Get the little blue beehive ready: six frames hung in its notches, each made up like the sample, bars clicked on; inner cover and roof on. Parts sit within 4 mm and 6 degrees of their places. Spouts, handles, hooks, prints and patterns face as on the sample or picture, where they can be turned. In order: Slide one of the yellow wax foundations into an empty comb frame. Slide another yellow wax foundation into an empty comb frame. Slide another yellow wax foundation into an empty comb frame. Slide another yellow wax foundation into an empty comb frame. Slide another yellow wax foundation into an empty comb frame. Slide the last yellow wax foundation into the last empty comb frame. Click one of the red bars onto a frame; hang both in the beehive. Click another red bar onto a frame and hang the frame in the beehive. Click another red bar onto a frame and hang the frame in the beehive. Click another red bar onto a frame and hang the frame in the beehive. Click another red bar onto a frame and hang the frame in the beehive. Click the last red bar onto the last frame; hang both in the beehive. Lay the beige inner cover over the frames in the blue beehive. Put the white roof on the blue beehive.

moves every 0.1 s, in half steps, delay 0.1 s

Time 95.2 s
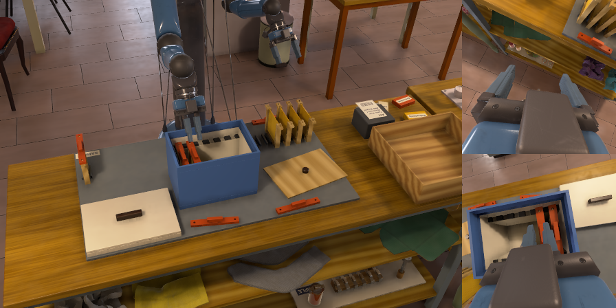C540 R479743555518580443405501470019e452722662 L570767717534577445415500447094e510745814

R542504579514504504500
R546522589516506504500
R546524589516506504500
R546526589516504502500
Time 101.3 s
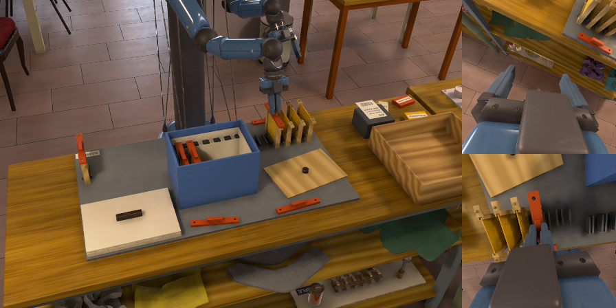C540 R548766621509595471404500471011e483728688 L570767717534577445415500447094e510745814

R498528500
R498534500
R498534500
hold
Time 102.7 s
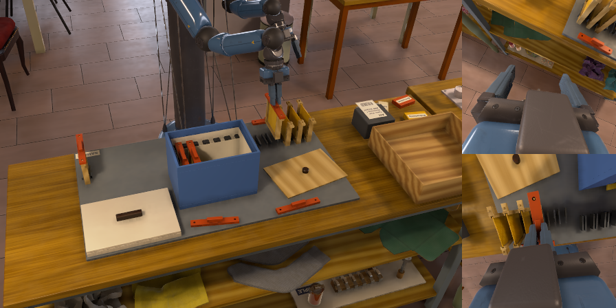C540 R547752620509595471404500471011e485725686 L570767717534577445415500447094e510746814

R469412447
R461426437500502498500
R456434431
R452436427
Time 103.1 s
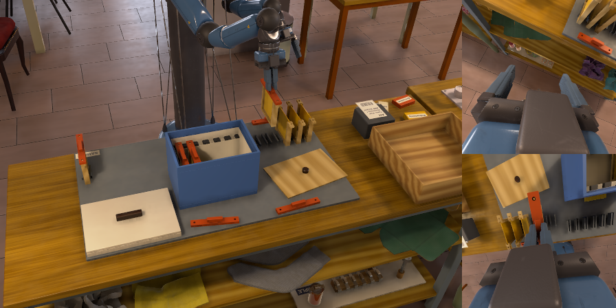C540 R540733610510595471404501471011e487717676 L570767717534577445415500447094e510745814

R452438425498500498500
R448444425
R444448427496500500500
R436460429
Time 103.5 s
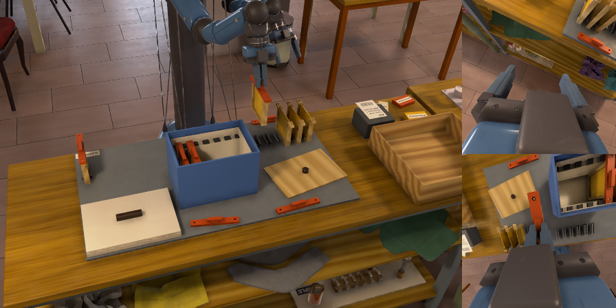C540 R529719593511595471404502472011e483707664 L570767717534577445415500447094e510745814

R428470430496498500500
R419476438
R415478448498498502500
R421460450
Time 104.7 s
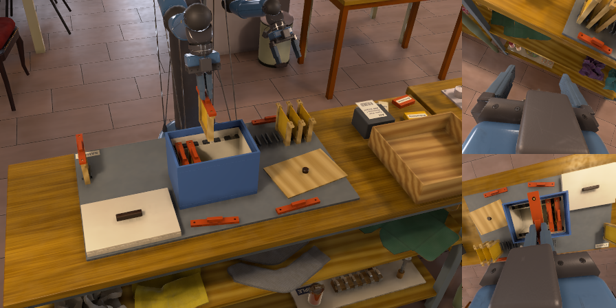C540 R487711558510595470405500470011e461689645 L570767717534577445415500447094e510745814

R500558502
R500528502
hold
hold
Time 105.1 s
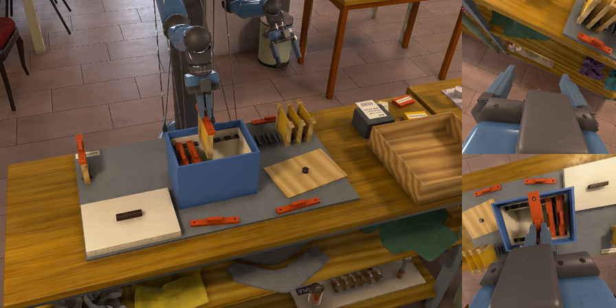C540 R487725558510595470404500470011e460696648 L570767717534577445415500447094e510745814

hold
hold
R502516502
R502536502
R500554502
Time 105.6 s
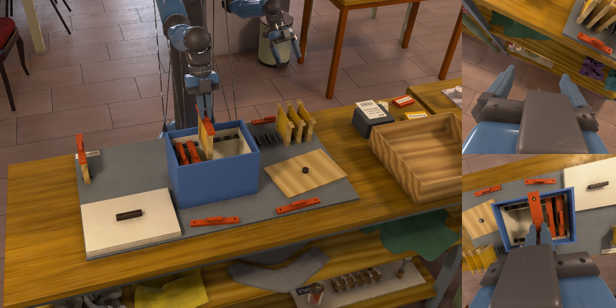C540 R487726558510595470404500470011e460697648 L570767717534577445415500447094e510745814

R500564502
R500574500
R500576500
R500576502
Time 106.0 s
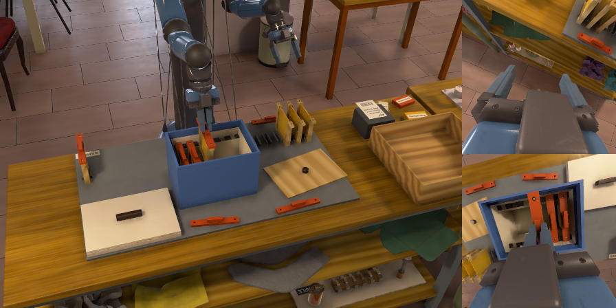C540 R487740558509595470404500470011e460702650 L570767717534577445415500447094e510745814

R500570502
R500552500
R500534500
R500524500
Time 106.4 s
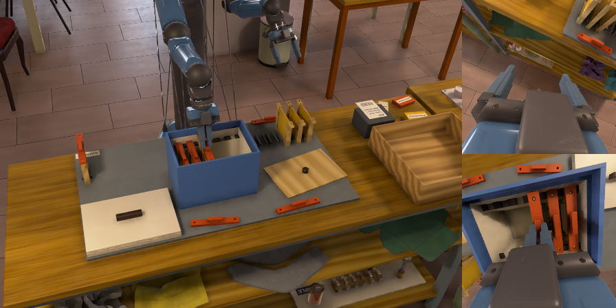C540 R487755558509595470404500470011e459706652 L570767717534577445415500447094e510745814

R500520502
R500510500
R500502502502500500500
hold
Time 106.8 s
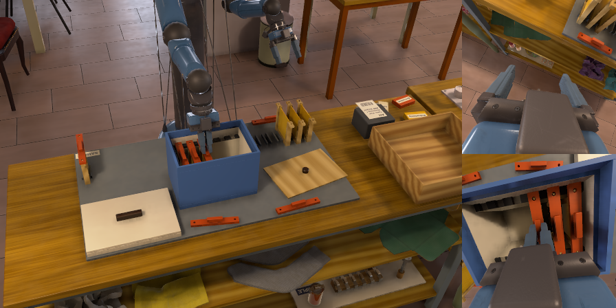C540 R487760558510595470404500470011e459706652 L570767717534577445415500447094e510745814

R500500500
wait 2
R500500500500500500510
R500500500500500500508
hold
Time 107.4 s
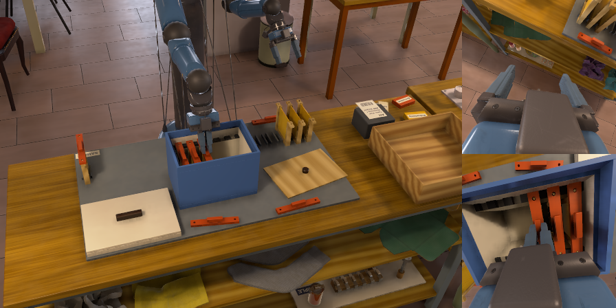C540 R487760558510595470405500470011e459706652 L570767717534577445415500447094e510745814

hold
hold
hold
hold
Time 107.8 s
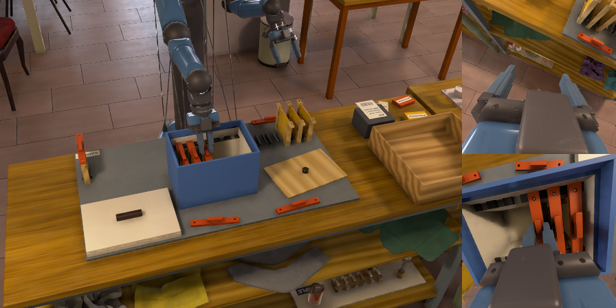C540 R487760558510595470404500470019e459706652 L570767717534577445415500447094e510745814

hold
R498480500
R500460500
R500448500
R500442502
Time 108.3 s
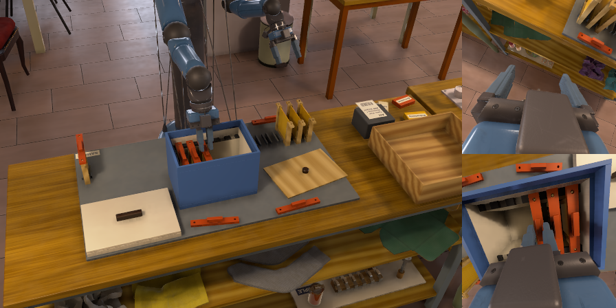C540 R487756558510595470404500470019e459706652 L570767717534577445415500447094e510745814

R500434500
R500434500
R500444500
R500456500
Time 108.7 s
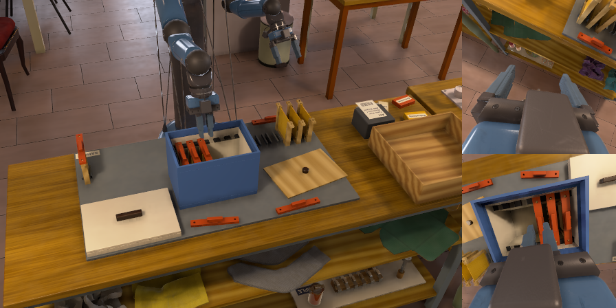C540 R487742558510595470404500470019e459703650 L570767717534577445415500447094e510745814

R500476500
hold
hold
hold
B503499502
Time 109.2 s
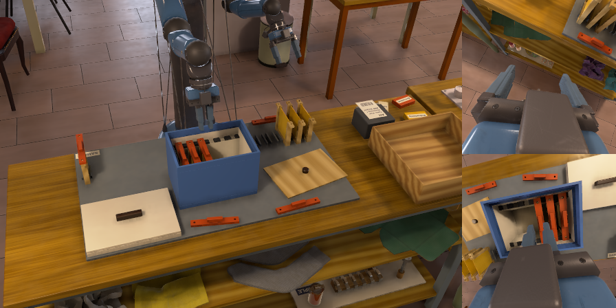C540 R487736558510595470404500470019e460701649 L570767717534577445415500447094e510745814

R500498502 B508496506
B513493510
B518491513
B523489516
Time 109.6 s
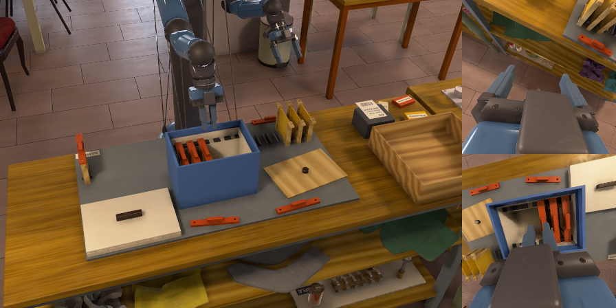C540 R491735556510595470405500469019e462701646 L572767716535576446416500446094e510745811

B527487519
B530485522
B533484524
B534484525
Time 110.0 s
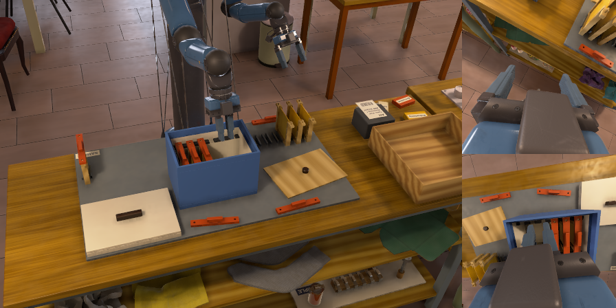C540 R505736544512595471407500463019e471701633 L576767709538577448419500441094e509745801

B535484526
B535483526
B535483526
B533484524
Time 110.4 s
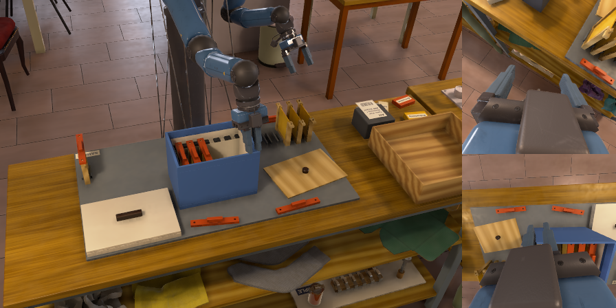C540 R526736530514595472410500456019e484701616 L583767700542577451424500435094e509745786

B530486522
B527487520
B523489518
B519491514
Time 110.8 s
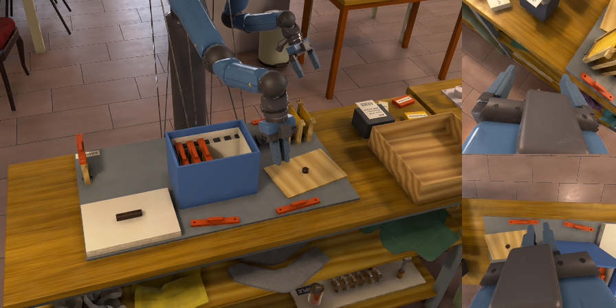C540 R545736519516595473413500450019e497701602 L590767693545577455429500430094e510745774

B514493510
B509495507
hold
hold
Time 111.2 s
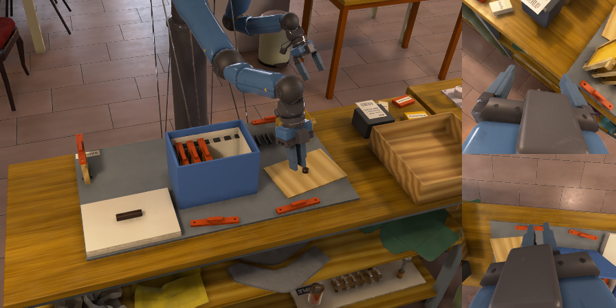C540 R554736514517595474415500447019e504701596 L594767689547577456432500427094e510745768

hold
hold
hold
hold
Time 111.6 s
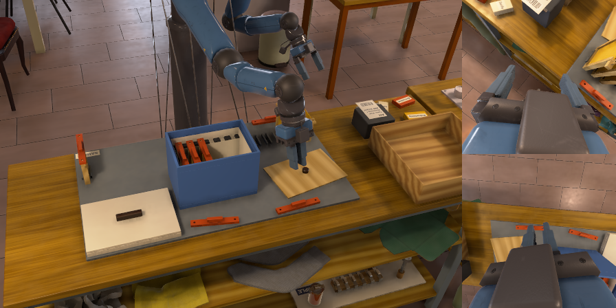C540 R554735515517595474415500447019e504701596 L593767690547576456432500427094e510745768

hold
hold
hold
R491502504500492500511
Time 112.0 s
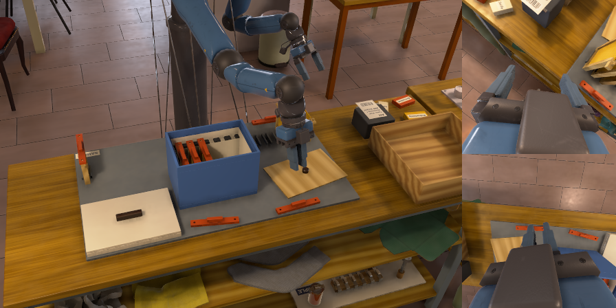C540 R554736514517595474415500447019e504701596 L594767690547577456432500427094e510745768

R480510505500484500500
R467518507500476500500
R460520509500470500500
R456522508500466500500
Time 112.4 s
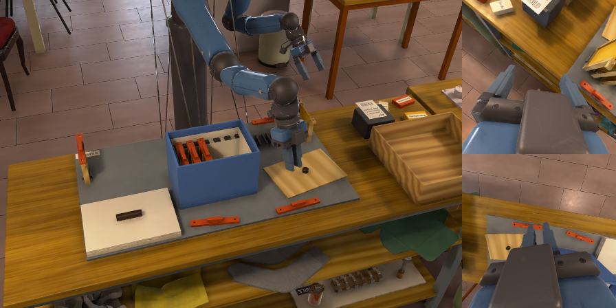C540 R550738515520595476422500438021e501705596 L594767690547577456432500427094e510745768

R455522510500466500500
R455522510499466502500
R455522510499466502500
R455522510502466501500
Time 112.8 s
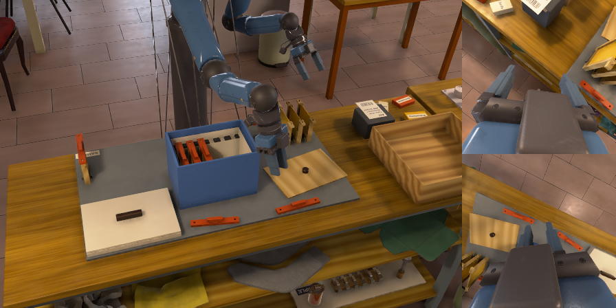C540 R540743517525595481441500419030e493712597 L593767690547577456432500427094e510745768

R455522510502466501500
R455522510500466500500
R454522509500466500500
R454520509500466500500
